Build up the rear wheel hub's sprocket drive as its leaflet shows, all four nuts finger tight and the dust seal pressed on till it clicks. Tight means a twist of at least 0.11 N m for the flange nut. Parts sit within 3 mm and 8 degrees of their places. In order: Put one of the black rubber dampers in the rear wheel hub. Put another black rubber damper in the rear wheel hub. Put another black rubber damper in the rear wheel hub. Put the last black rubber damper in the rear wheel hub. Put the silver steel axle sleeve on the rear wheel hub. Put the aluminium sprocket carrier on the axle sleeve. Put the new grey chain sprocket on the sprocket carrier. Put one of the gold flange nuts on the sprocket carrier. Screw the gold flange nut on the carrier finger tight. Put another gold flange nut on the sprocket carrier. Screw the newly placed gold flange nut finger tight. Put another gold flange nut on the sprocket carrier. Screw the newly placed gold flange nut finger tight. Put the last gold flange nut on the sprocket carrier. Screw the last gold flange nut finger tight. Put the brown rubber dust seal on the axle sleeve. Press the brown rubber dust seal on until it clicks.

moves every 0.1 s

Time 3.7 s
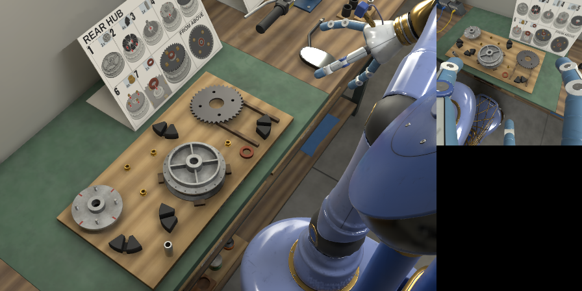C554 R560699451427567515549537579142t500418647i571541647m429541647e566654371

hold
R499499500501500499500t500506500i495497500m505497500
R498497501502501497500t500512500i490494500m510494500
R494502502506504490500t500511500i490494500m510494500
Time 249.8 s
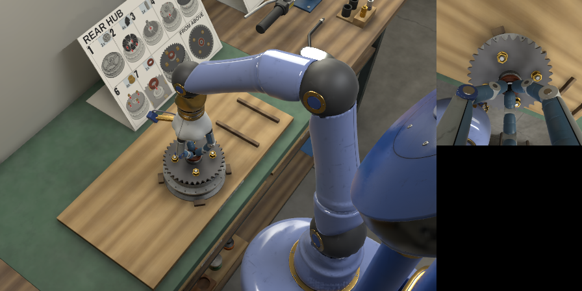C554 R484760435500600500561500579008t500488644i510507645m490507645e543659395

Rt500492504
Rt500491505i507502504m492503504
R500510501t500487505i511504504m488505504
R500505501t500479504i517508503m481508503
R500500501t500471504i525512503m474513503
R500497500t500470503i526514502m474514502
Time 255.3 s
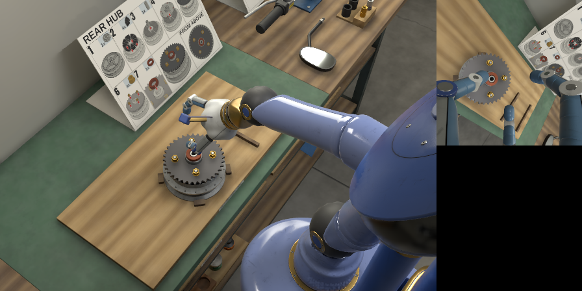C554 R488733433451577541535475590070t500457647i537522646m463521646e570658350

R501492500
R500497500501499500500
hold
R500500500
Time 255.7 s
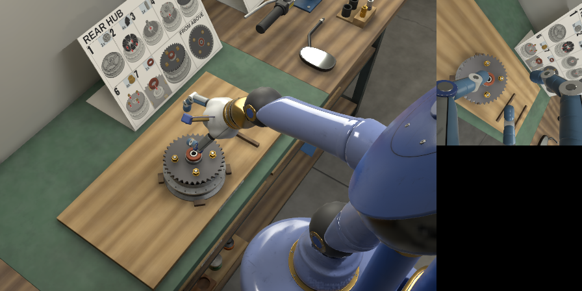C554 R488730433449575543534471590070t500457647i537522646m463521646e572659348

hold
hold
hold
hold
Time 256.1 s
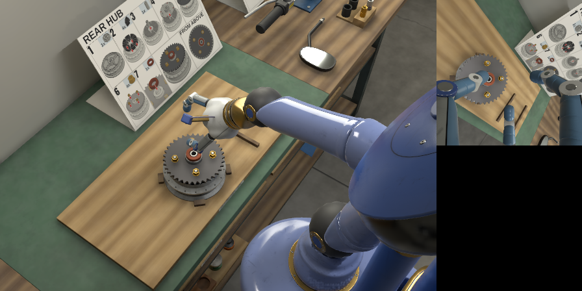C554 R488730433449575543534471590070t500457647i537522646m463521646e572659348

hold
hold
hold
hold
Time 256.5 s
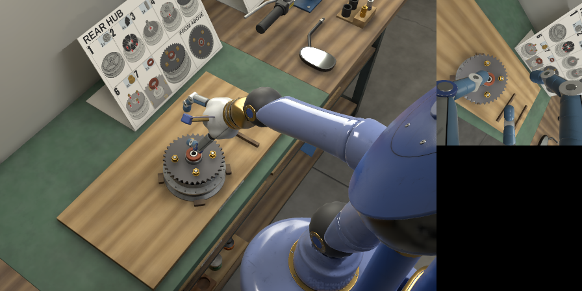C554 R488730433449575543534471590070t500457647i537522646m463521646e572659348

done
